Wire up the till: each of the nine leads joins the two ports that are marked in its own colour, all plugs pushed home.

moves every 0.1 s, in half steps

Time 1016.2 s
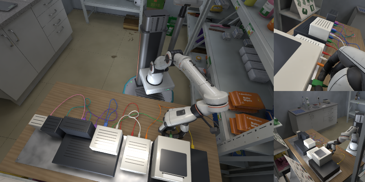C555 R552677298498595468402504518002t524550654i527582657m509564588r486561579l468559572e568645416

R500500500498502501500t505525486i504476485
R502500499497504499500
hold
R496500498
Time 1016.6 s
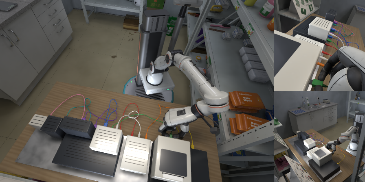C555 R552677298498594466402505520002t524550654i526582657m509564588r486561579l468559572e568645416

R497500495
hold
R498500497498500501500
hold
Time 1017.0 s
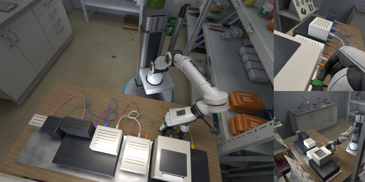C555 R552677298498594466402505520002t524550654i525582657m509564588r486561579l468559572e568645416

hold
R498500497497502502500
R499502496495506503500
hold
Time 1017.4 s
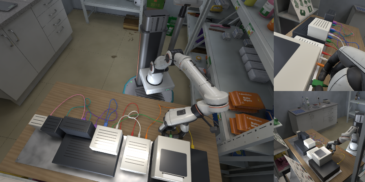C555 R552677298496593464403504522002t523550654i525582657m509564588r486561579l468559572e568645416

R498502494498502501500
hold
R497502492
hold
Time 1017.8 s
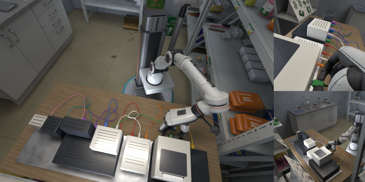C555 R552677297495593463403504523002t523551654i525583657m509564588r486561579l468559572e568645416

R497502492
hold
Rt505524487
hold
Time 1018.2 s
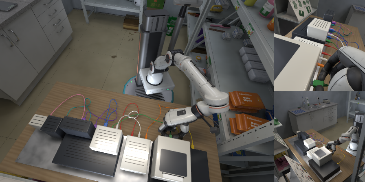C555 R552677297495593463403504523001t522551654i525583657m509564588r486561579l468559572e568645416

hold
hold
hold
hold
R501504494499504496500
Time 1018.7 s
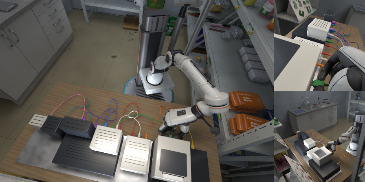C555 R552677297495593463403504523001t521551653i525583657m509564588r486561579l468559572e568645416

R504506495499510491500t507521490i505478486
Rt506518492i504480488
R501504497t506516492i504481489
Rt505515493i502482490
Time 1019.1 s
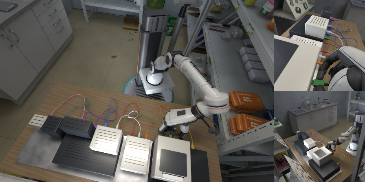C555 R552677297497592462404508528000t521552653i530583657m509564588r486561579l468559572e568646414

R499504498502500499500t505514494i499483490
R500504500i502484491
Rt506514495
hold
hold
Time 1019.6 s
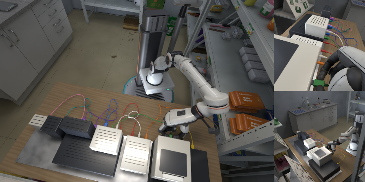C555 R552678297497593462404509528001t521551653i527583657m509564588r486561579l468559572e568646414

R499506498499494488500t505512495i501485492
R497506499496488476500i501486492
R497506499497492481500t505511496i502486493
hold
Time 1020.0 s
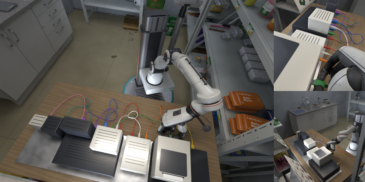C555 R553678297510591461405520523002t523551653i525583657m509564588r486561579l468559572e565644417

Ri503487493
Rt502511495
hold
hold
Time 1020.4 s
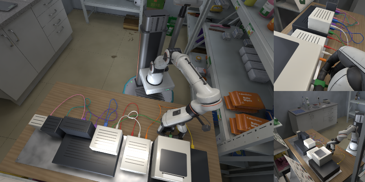C555 R553679297510591460405520523002t523551653i527583657m509564588r486561579l468559572e565644418

R501500502500498500500
hold
hold
Ri501488494
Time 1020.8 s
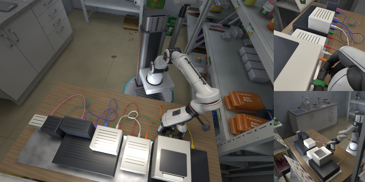C555 R553679297510591460405520522002t523551653i527582657m509564588r486561579l468559572e565643418

hold
R500498500
R500498500
hold
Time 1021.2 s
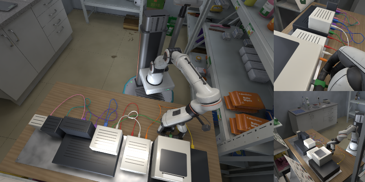C555 R553679297510591460405520522002t523550653i526582656m509564588r486561579l468559572e565643418

hold
hold
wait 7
Rt501511495
hold
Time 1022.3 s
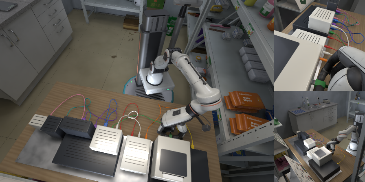C555 R553679297510591461405520522002t523550653i526582656m509564588r486561579l468559572e565643418

hold
Rt501509496i502490495
Rt501506498i501493497
Rt501505499i501495498
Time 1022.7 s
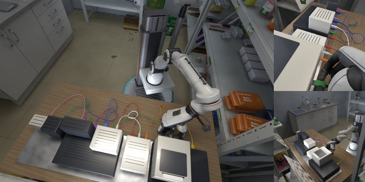C555 R553679297510591461405520522002t522550653i525583657m509564588r486561579l468559572e565643418

hold
hold
R500494522t501505498i501494497
R498488540500498500500
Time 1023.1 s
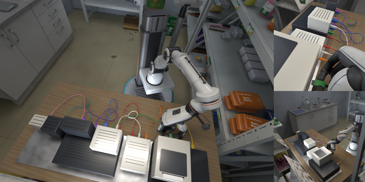C555 R553678299511591461404520522002t522550654i526583657m509564588r486561579l468559572e565642419

R492484546501484504500i501493497
R483486540501472509500t501507497i502492496
R478490536501466509500t501508497i502491496
R476492536503464508500t501510496i502490495
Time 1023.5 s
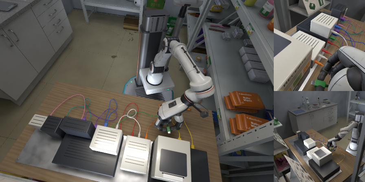C555 R550676307514592464401515501002t522550653i526582657m509564588r486561579l468559572e562635434

R476494536504464509500t502511496i502489495
R473496535502464511500t502512495i502488494
R475502534501464509500
R476506533501466509500
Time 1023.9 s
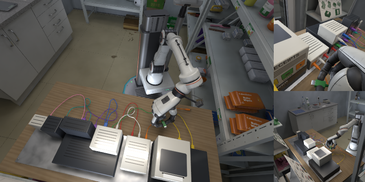C555 R545677315516594470404509474002t521550653i526582657m509564588r486561579l468559572e559630448

R478510532501466509500
R480514531501466509500
R481520529501466509500
R485522527501464509500
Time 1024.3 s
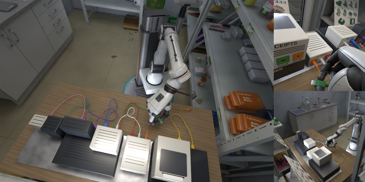C555 R541681321517596476414503450002t521551653i526582657m509564588r486561579l468559572e558629460

R485524524501464509500
R487528523501468509500
R489538519501480504500
R491544518
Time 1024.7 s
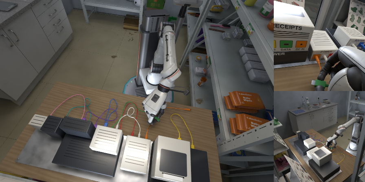C555 R538688326517597481425500434002t521551653i526582657m509564588r486561579l468559572e558628467

R495540511
R498530504
R498514501t502508497i501492496
Rt501504498i500495497
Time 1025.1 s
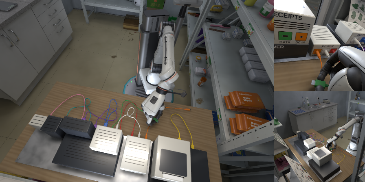C555 R538694327517596480425500434002t521550653i526583657m509564588r486561579l468559572e558628468

hold
Rt501505498
hold
R500500500
R495504496500502500500
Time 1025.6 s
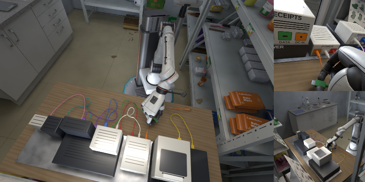C555 R538694327517596480425500434003t521550653i525583657m509564588r486561579l468559572e558628468

R488508493
R487514492500504500500
R488520493500506500500
R492526496500506500500
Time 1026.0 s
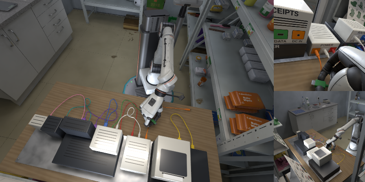C555 R535697325517597480423500437003t521550653i525583657m509564588r486561579l468559572e558628466

R497526499500506500500t503505499i501494497
R500522500
R500516500499504503500
R500512500
